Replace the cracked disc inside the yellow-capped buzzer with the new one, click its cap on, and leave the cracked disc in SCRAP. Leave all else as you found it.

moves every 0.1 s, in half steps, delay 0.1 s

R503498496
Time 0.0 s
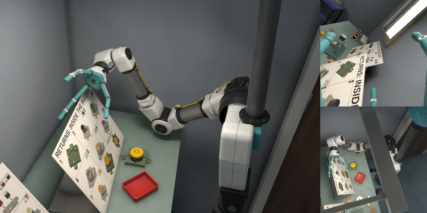C535 R447654460481507402405475517175t500404700i583548700m417548700e524716528

R503494496
R503482496e507480517
R503468496e512460526
R505452497502500502500e517440531
R505440497e516428527
R503430496e512420524
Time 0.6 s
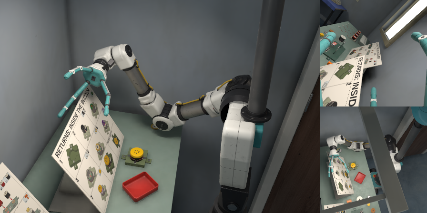C535 R447650460481507402405475517175t500404700i583548700m417548700e526712531

R502432498e511422518
R503436496e512426514
R501442496e513430510
R500442498e513432508
R500442498e511432508
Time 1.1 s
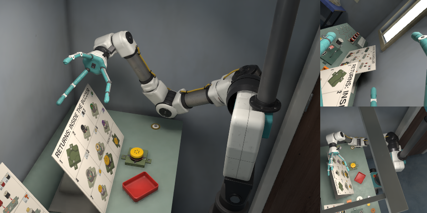C535 R448637460481507402405474517175t500404700i583548700m417548700e528694534

R501444496e511434506
R501444496e511434506
R500444498e511434506
R500442498e509432508
R500442498e509434508
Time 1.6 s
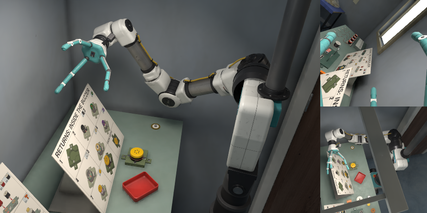C535 R448626460481507402405474517175t500404700i583548700m417548700e530681535

R500444498e507436507
R501446496e507438505
R501446496500500498500e507438505
R501446496e507438507
R500452498e509442508
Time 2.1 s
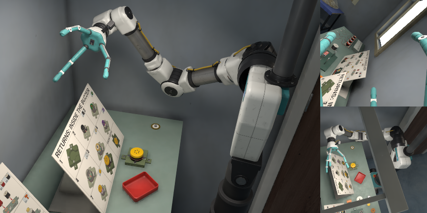C535 R447616460481507402405474517175t500404700i583548700m417548700e531671536

R500462498e511452508
Re509468508
hold
hold
hold
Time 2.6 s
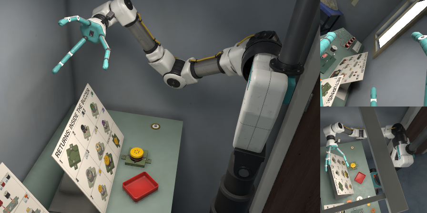C535 R447610461481507402405475517175t500404700i583548700m417548700e533662537

hold
hold
B494502500
B483507500
B470512500
B459517500
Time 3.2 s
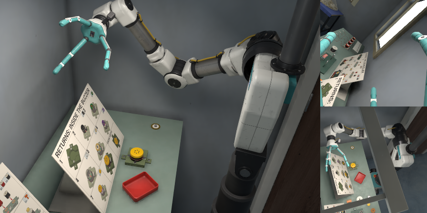C535 R450610459481507402405475517175t500404700i583548700m417548700e538662533

B450521500
B443524500
B441524500
B442523500
B446521500
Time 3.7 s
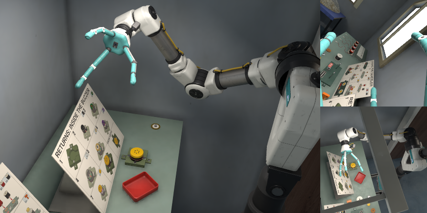C535 R474609437481507402405475516175t500404700i583548700m417548700e561662513

B452518500
B462514500
B475510500
B488505500
hold
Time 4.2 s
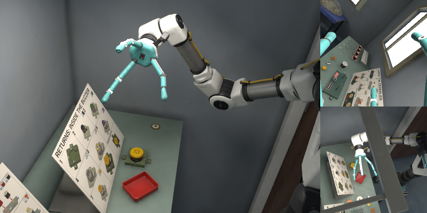C535 R490609424481507402405474517175t500404700i583548700m417548700e576662502

hold
hold
hold
R504496490500500500500
hold
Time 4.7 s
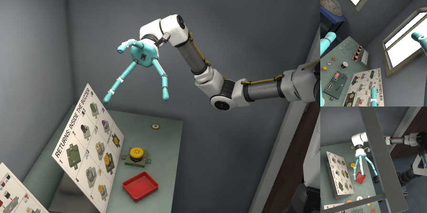C535 R491610425481507402405475517175t500404700i583548700m417548700e576662502

R501498494
hold
hold
R503498505508498503500t500504500i496498500m504498500
R504498515517498505500t500510500i492495500m509495500
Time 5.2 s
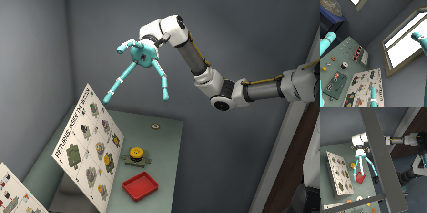C535 R490610425481507402405475516175t500405700i582547700m418547700e576662501

R507504532529496509500t500512500i490494500m510494500
R507514544539494512500t500511500i490495500m509494500
R510530554544494515500t500511500i490495500m509495500
R511542560548492516500t500511500i491495500m510495500
R510558562550492516500t500511500i491494500m510495500
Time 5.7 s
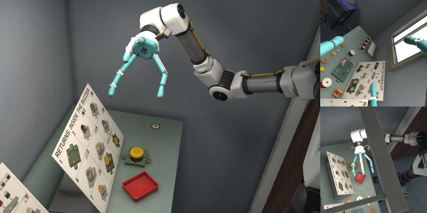C535 R492615434483529406407464506139t500424700i566538700m434538700e575653508

R512568565550492516500t500511500i491494500m510494500
R512582565550492516500t500511500i490494500m509494500
R512592567550494516500t500511500i490495500m510494500
R512600567550494514500t500511500i490495500m510494500
R514608567550492514500t500511500i490494500m510494500
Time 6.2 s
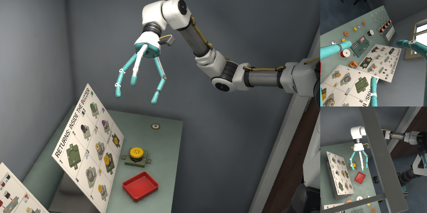C535 R493633448482557419412455488103t500442700i551530700m450529700e579648516

R514614565550492514500t500512500i490494500m510494500
R514618565550492516500t500512500i490494500m510494500
R514622563550492516500t500501500i499499500m501500500
R515624561550492516500t500513498i484490497m516491497
R513626559550492516500t500503500i498499500m502499500
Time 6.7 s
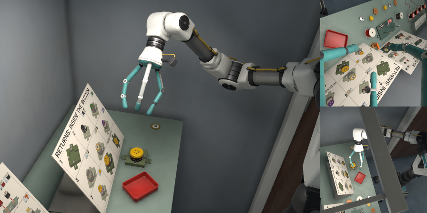C535 R496659463479578441418453468075t500456699i538522699m462522699e587651521

R513624557550494516500t500504500i497498500m503498500
R512622555550494516500i503502501
R512618551550494516500
R513614547550492516500
R511608542548492516500
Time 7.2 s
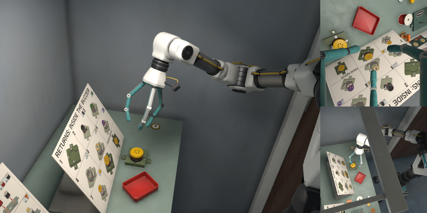C535 R497684476471591469425459449068t500460699i535520699m465520699e597657524

R512600536548492516500
R511592534550494516500
R510580528550494516500
R511568522548494516500
R508550515541494513500
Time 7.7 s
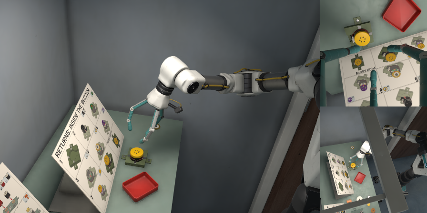C535 R498703485462593498431470433068t500460699i535520699m465520699e604662525

R507536509533494511500
R504518503521496507500
hold
R502500498
hold
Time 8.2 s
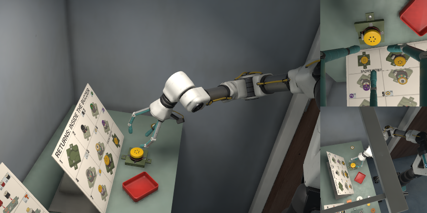C535 R498707487458590510435477428068t500460699i535520699m465520699e606664524

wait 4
R503496496
hold
hold
hold
R496502499499500492500
R491508503497500483500
R485524506495500471500
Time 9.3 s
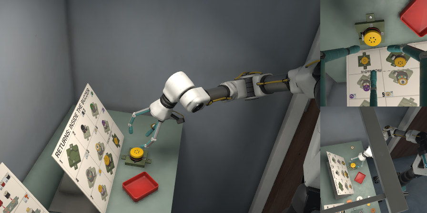C535 R499708488460591510434478428068t500460699i535520699m465520699e606664524

R479538507492500462500
R478554509489500456500
R479560507489500454500
R483558505489500456500
R488554502490502460500
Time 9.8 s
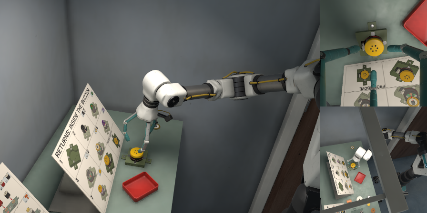C535 R496718489485599504430492429068t500460699i535520699m465520699e593661519

R494554501494502473500
R498554498496500485500
R502540498
hold
hold
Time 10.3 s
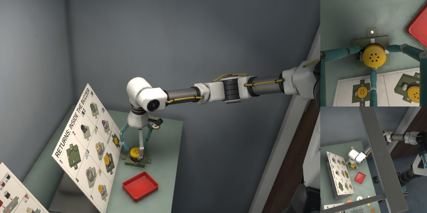C535 R496728489501600500429500429068t500460699i535520699m465520699e585661512

hold
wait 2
Rt500505500i496498500m504498500
hold
Rt500505500i496498500m504498500
Rt500505500i496498500m504498500
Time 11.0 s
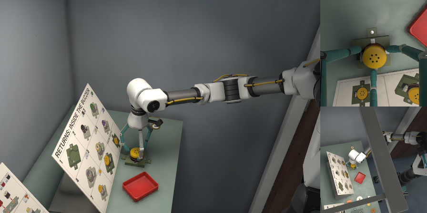C535 R496729489500600500429500429061t500464700i532519699m468519699e585661512

Rt500505500i496498500m504498500
Rt500505500i496498500m504498500
Rt500505500i500499500m504497500
Rt500501500m504497500
Rt500505499i493496499m506497499
Rt500515495i479488494m519489494
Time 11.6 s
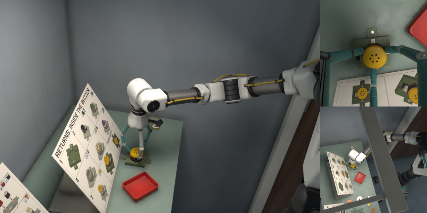C535 R496729489500600500429500429048t500472699i528516699m474515699e585661512

Rt500526492i467481489m531482489
Rt500528491i464480486m535480486
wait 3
R501490496
R501484496
R500478498
R502474498
R502472498
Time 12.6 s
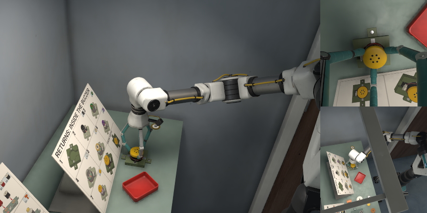C535 R496727489500600500430500429047t500473698i528516699m474515699e585661512

R502468498502500502500
R509468493503500509500
R518472489505500517500
R540478478507500530500
R562484465508500538500
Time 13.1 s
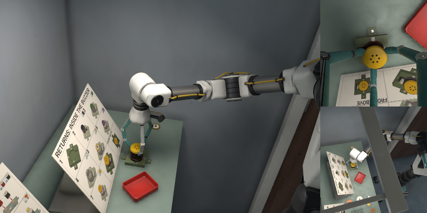C535 R497722489497600501430498429047t500473698i528516699m474515699e587660514

R593496448507500533500
R612510435503500521500
R608530434497500495500
R590546444492500474500t500525492i464480486m536481486
R561560459492500462500
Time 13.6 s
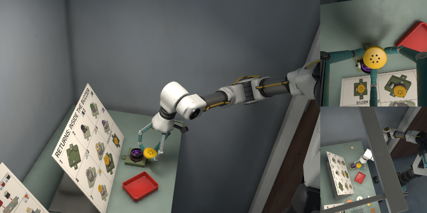C535 R514723479480598504430489429047t500473698i528516699m474515699e606668520

R537568471492500462500
R519562483494500473500
R509550491
R505530497
hold
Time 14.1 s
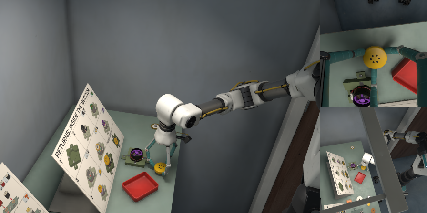C535 R522735475500600500429500429047t500473698i528516699m474516699e603671516

R502504498
hold
hold
Rt500518495i472485491m527486491
Rt500506499i490495498m509495498
R500494498t500499500i501500500m499500500
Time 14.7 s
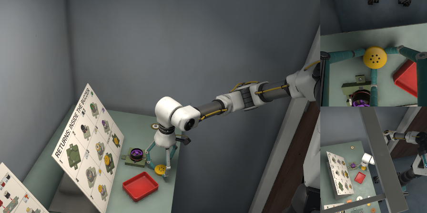C535 R522736475500600500429500429047t500473698i528517699m474516699e603671516

R500488498t500499500i501501500m499501500
R500476498t500499500i501501500m499501500
R500468498t500498500i501501500m499501500
R502472498t500494500i504502500m496502500
Rt500493501m496502500
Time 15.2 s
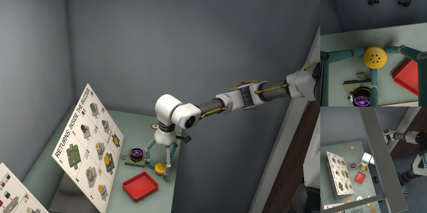C535 R522733475500600500429500429053t500470698i530518699m471517699e603671516

Ri502501500m497501500
Ri500499500
Rt500499500i499499500
hold
R500494498502500502500t500503500i498499500m502498500
R498480500503500509500t500509500i493496500m507496500
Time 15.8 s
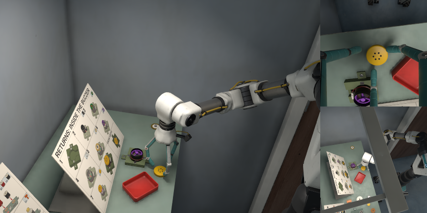C535 R522732475500600500429500429061t500463699i533519699m468519699e602670517

R493462503503500517500t500512500i490494500m510494500
R480450511505500529500t500512500i490494500m510494500
R462444522508500538500t500512500i490494500m510494500
R433450538508500536500t500511500i490494500m510494500
R407458552t500505500i491495500m504498500
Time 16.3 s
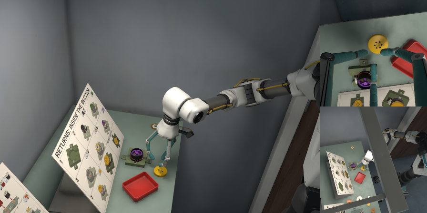C535 R517725477484599503430491429028t500481699i519511699m482510699e606669520

R393472558502500500500t500503500i496498500m504498500
R396486554497500479500t500503499i497498499m504498499
R416500541494500465500t500511496i488493495m514492495
R441508527492500462500t500501500i498499500m502499500
R468514513492500472500t500506498i490495497m509495497
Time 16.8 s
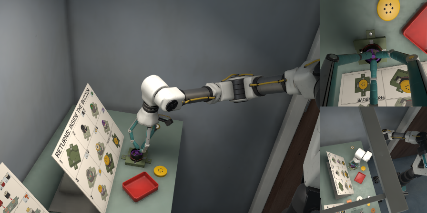C535 R497722488493600502429497429001t500492697i506503697m494503697e589662515

R485516506496500485500t500494503i506503503m494503503
R498512502
hold
hold
hold
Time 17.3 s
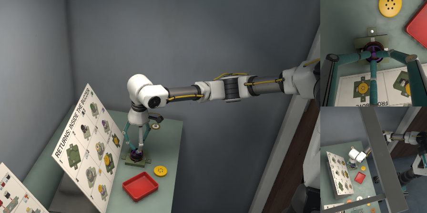C535 R496724489500600500429500429014t500486700i512506700m489506700e585660512

hold
R500508498
R500516498
R503522496
R503520496
R503514496
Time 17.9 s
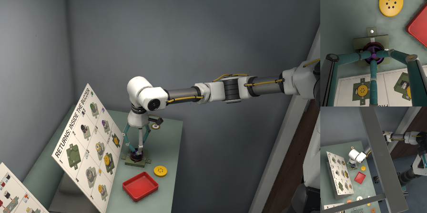C535 R496727489500600500429500429014t500486700i512506700m489506700e585661512

R500508498
R500504498m499501500
hold
Rt500499500
Rm498502501
Rm497502501
Rt500498500i500501500
Rt500502500i497499500m500500501
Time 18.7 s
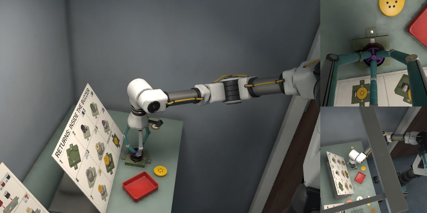C535 R496729489500600500429500429012t500487699i511506700m490506699e585662511

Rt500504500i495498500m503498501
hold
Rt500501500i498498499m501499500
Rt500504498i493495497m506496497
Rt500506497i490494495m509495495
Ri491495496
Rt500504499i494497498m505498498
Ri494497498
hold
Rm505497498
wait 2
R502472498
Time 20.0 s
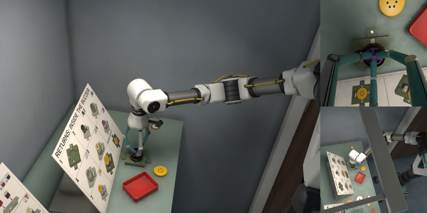C535 R496729489500600500429500429008t500489699i509506699m491505699e585662511

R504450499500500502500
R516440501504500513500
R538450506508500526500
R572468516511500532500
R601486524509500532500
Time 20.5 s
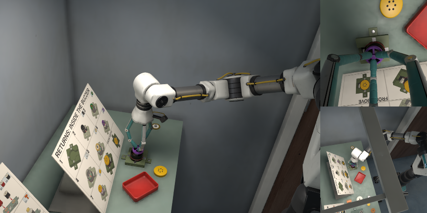C535 R498721490492600503429496429005t500491699i508505699m492504698e589661515

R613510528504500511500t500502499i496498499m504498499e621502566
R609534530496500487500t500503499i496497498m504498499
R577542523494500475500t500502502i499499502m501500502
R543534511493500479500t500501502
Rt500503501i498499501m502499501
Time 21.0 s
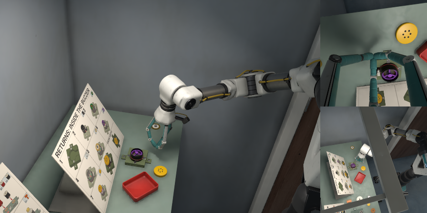C535 R518726496492600503429496429001t500493700i506503700m494503700e609662526

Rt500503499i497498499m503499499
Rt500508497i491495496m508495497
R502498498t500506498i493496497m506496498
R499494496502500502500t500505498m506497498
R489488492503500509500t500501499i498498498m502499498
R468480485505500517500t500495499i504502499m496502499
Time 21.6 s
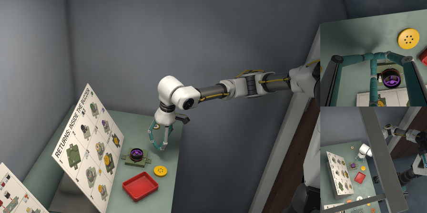C535 R519727496493600502429497429000t500495700i505503700m495503700e609662526

R433480475505500519500t500492500i507504500m493504500
R404482468504500515500
R390492466499500496500
R398500469495500481500
R425504478492500472500
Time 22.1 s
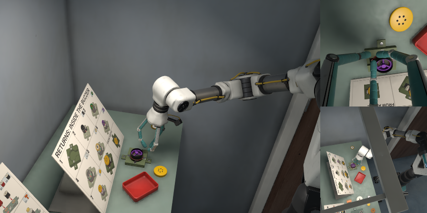C535 R505724492485599504430493429014t500487699i511507700m488507700e600663521

R454504484494498475500
hold
hold
hold
R500496498500500500500
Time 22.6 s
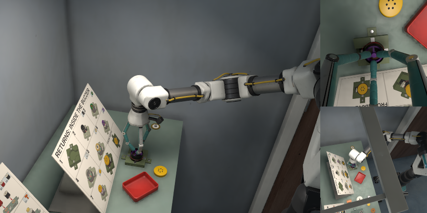C535 R496725489500600500430500429014t500487699i512507700m488507700e585660512

hold
hold
R502504498500502500500
R502512498
R502518498
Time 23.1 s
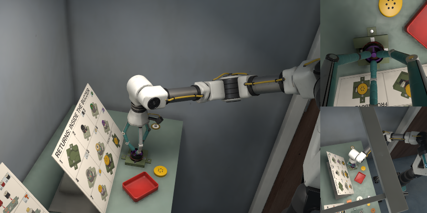C535 R496725489500600500430500429014t500487699i512507700m488507700e584660512

R500518498
R500514498
R500508498
R502506498
hold
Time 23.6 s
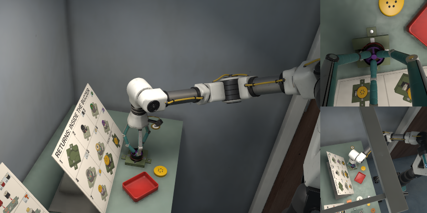C535 R496728489500600500429500429013t500487699i512507700m490506699e585661511

Rm497502501
Rm497502501
hold
Rt500498501m496502502
Rt500502500i498498500m499500501
Rt500504500i496497500m502499501
Rt500505500i495497500m503498501
Rt500501500i498499499m500500501
Rt500504498i493496497m505497498
Rt500508497i488493495m510494495
Rt500507497i490494496m508495496
Rt500505498i492495497m506496497
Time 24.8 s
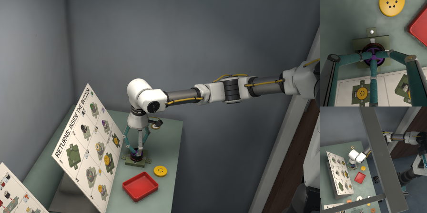C535 R496729489500600500429500429008t500490699i510506700m491505699e585661511

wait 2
R500492498
R502488498
R500480498
R502474498
R500466498
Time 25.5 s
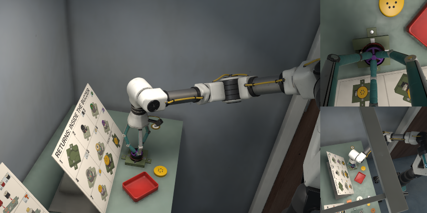C535 R496727489500600500429500429008t500490699i510506700m491505699e585661512

R502462498500500502500
R508464499501500506500
R518468501504500515500
R538474506506500525500
R559480511509500532500
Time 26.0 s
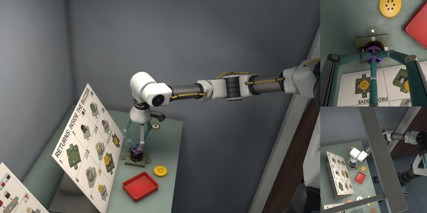C535 R497721490494600502429497429008t500490699i510506700m491505699e589661516

R586492518508500528500m507497498
R606506523506500515500
R603524527499500496500
R587542524494500477500
R560554520491500468500
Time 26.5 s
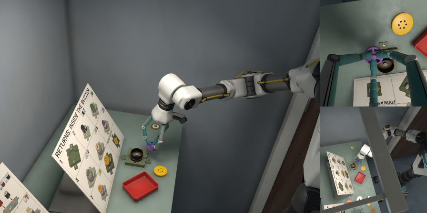C535 R513722495484599505430492429008t500490699i510506700m491505699e607663525

R537562512491500470500
R519558505493500479500
R510548502
R506532499
hold
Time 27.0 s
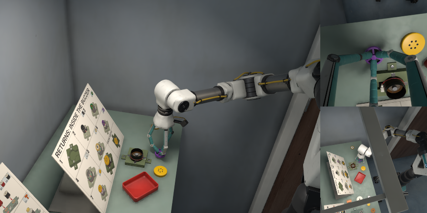C535 R520734497500600499429500430008t500490699i510506700m491505699e608664524

hold
hold
hold
R501496496t500503499i494496498m506498498
R501492496t500501499i498499499m502499499
R501480496t500499500i501500500m499500500
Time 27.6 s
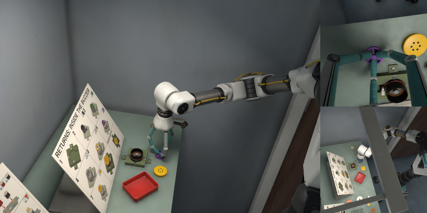C535 R520735497500600499429500430008t500490699i510506700m491505699e608665524

R500468498t500499500i501501500m499501500
R498456498503500507500t500498500i502501500m498501500
R493450495506500513500t500498500i502501500m498501500
R480448489508500524500t500498500i502501500m498501500
R464448482509500530500t500498500m498501500
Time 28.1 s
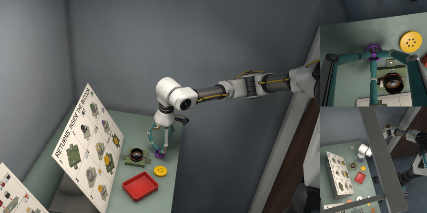C535 R519727496494600502429497429015t500486699i513507700m489507699e609663526

R437452474509500530500m498501500
R412460468
R400474466500500502500
R400490470495500483500
R419502477492498472500
